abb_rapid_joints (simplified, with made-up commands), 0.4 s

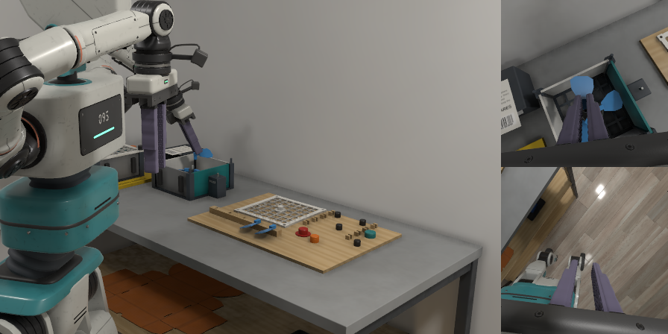R joints 137 44 -98 113 -50 100 -110, 330 -175 1189, 0 0 -100, 0 -100 0, 26. L joints 44 140 -92 99 -46 31 -18, 120 738 976, 32 27 -91, 66 -75 1, 9. Torso joints 389. Base. Camera 761 -1284 1521, -21 94 -27, 97 23 2
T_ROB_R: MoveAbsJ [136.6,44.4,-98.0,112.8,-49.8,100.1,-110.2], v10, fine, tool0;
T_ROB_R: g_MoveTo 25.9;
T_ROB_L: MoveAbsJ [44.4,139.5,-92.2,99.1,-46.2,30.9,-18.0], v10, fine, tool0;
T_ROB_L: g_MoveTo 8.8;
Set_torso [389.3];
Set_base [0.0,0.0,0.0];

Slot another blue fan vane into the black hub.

T_ROB_L: MoveAbsJ [43.9,136.1,-95.9,100.8,-47.2,24.2,-16.1], v100, fine, tool0;
T_ROB_L: g_MoveTo 0.0;
Set_base [-0.3,0.0,0.0];
